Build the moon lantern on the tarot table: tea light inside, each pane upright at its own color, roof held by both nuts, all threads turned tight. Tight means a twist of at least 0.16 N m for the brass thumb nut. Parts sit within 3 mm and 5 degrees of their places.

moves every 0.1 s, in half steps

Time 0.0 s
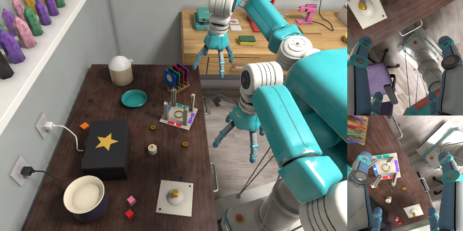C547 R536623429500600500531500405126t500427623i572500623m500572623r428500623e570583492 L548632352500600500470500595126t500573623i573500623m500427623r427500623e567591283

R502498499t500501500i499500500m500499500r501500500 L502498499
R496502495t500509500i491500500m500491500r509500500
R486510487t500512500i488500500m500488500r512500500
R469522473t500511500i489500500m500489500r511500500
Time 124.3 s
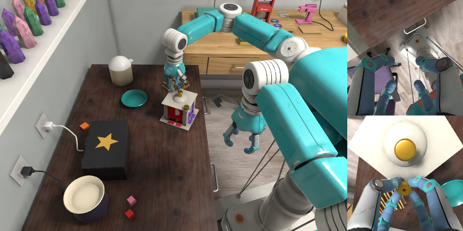C547 R501661442500600500412500548021t500483624i516500624m500517624r482500624e556607489 L547628346500600500470500595050t500532623i531500623m500469623r469500623e569585279

R502498501498612501500t500510494i484500490m500485491r516500491
R502498501500612500500t500513492i479500487m500480488r521500488
R502496499500612500500t500512493m500481489
R502496499501612502500t500511494i480500489m500482490r519500490
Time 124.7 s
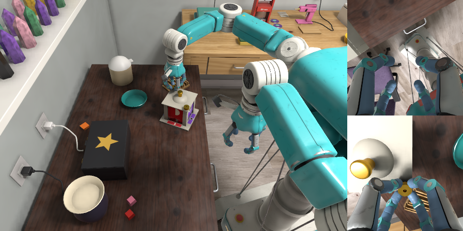C547 R501662442500600500475500597017t500485622i515500623m500515622r485500622e557607489 L547628347500600500470500595050t500532623i531500623m500469623r469500623e569585279

R502496499500612500500
R502494499500612500500
R502494499500612500500
R502496499501610502500
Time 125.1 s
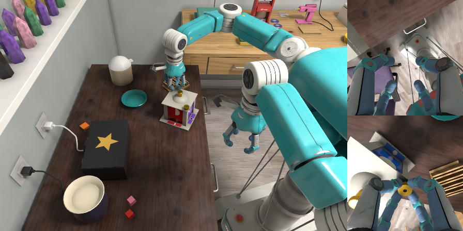C547 R501662442500600500554500584017t500485622i515500623m500515622r485500623e557607489 L547628347500600500470500595050t500532623i531500623m500469623r469500623e569585279

R502496499501612502500e501492502
R502494499499612502500
R502494499498612501500
R502496499500610500500
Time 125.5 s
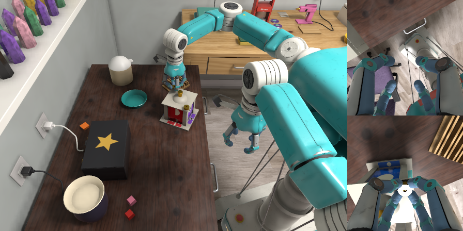C547 R501662442500600500598500518017t500485622i515500623m500515622r485500623e557606489 L547628347500600500470500595050t500532623i531500623m500469623r469500623e569585279

R500496500500612500500
R500494500501612502500
R502494499501612502500
R500494500500612500500
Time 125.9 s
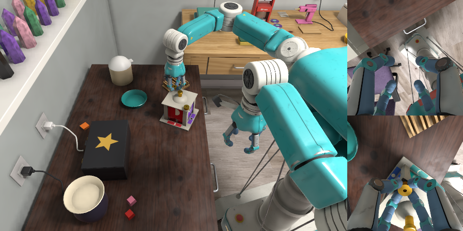C547 R501662442500600500580500440017t500485622i515500623m500515622r485500623e557606489 L547628347500600500470500595050t500532623i531500623m500469623r469500623e569585279

R500494500498614501500
R500494500501612502500
R500494500500610500500
R500494500500610500500t500508496i484500492m500486494r514500493
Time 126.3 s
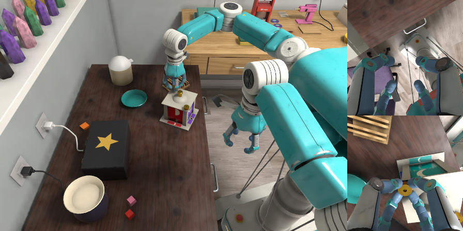C547 R501662442500600500510500401017t500485622i515500623m500515622r485500623e557606489 L547628347500600500470500595050t500532623i531500623m500469623r469500623e569585279

R500494500500614500500t500503499i494500498m500495498r505500498
R502494499501606502500t500499500i501500500m500501500r499500500
R502494499501572502500t500498500i502500500m500502500r498500500
R502492501t500497499i503500499m500503499r497500499
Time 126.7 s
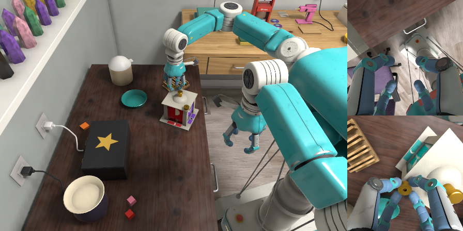C547 R501661442500600500450500413022t500482623i517500624m500517623r483500623e557606489 L547628347500600500470500595050t500532623i531500623m500469623r469500623e569585279

R502492501500466500500i503500499m500503499
R502496499499416498500r498500500
R502498499499392498500t500499500i504500500r497500500
R501498502500388500500t500498501m500502501r497500501
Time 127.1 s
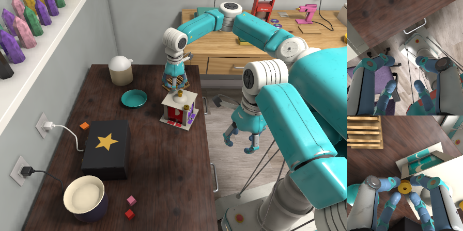C547 R501661441500600500507500400026t500480622i521500623m500520622r480500622e557606489 L547628346500600500470500595050t500532623i531500623m500469623r469500623e569585279

R502498501500386500500i502500500m500502501
R502498501500386500500
R502498499500386500500
R500498500500388500500
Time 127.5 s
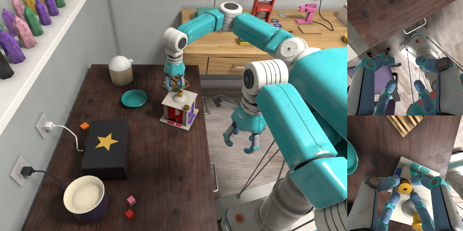C547 R501661442500600500579500439029t500479623i522500623m500521623r478500623e557607489 L547628347500600500470500595050t500532623i531500623m500469623r469500623e569585279

R502498499500388500500
R502498501500388500500e501494502
R502496501500388500500
R502496499501388502500
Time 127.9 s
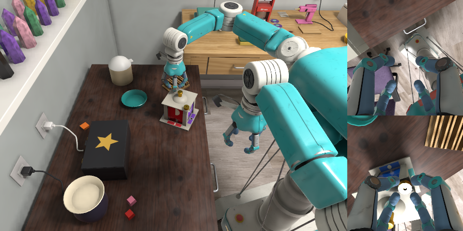C547 R501661442500600500599500516029t500479623i522500623m500521623r478500623e557606489 L547628346500600500470500595050t500532623i531500623m500469623r469500623e569585279

R502498499500388500500
R501498502500388500500
R500496500500388500500
R502496499500388500500
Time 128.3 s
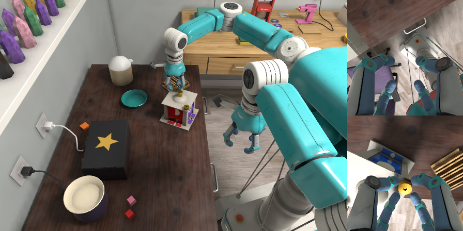C547 R501661442500600500556500583029t500479623i522500623m500521623r478500623e557606489 L547628347500600500470500595050t500532623i531500623m500469623r469500623e569585279

R502498499500386500500
R502498501500386500500
R502498501500388500500
R502496501500388500500
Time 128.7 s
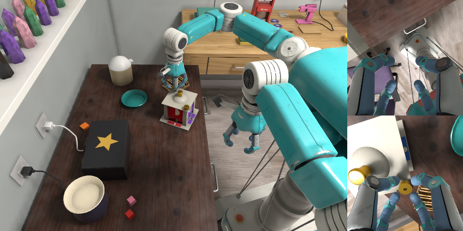C547 R501661442500600500476500597029t500479623i522500623m500521623r478500623e557607489 L547628347500600500470500595050t500532623i531500623m500469623r469500623e569585279

R500496500500386500500
R500498500500386500500
R500498500500388500500
R502498501500388500500
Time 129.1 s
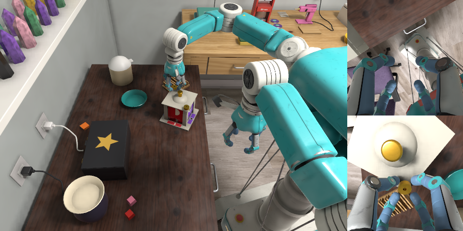C547 R501661442500600500412500548029t500479623i522500623m500521623r478500623e557607489 L547628347500600500470500595050t500532623i531500623m500469623r469500623e569585279

R502496501500386500500
R502496499500392500500
R502498499500420500500
R500500500500448500500
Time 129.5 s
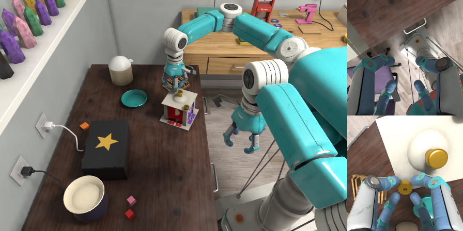C547 R501661442500600500402500483029t500479623i522500623m500521623r478500623e557607489 L547628346500600500470500595050t500532623i531500623m500469623r469500623e569585279

R500498500500474500500
hold
R502498499
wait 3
R502498501
R502500501t500503500i496500500m500496500r504500500
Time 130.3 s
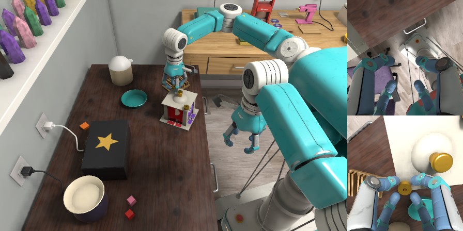C547 R501661442500600500403500476029t500479623i522500623m500521623r478500623e557608489 L547628346500600500470500595050t500532623i531500623m500469623r469500623e569585279

R502498501501504502500t500504500i495500500r505500500
R502498499501514502500m500495500r505500500
R500498500500548500500t500504500i495500500m500495500r506500500
R501498502500584500500t500504500i495500500m500495500r505500500
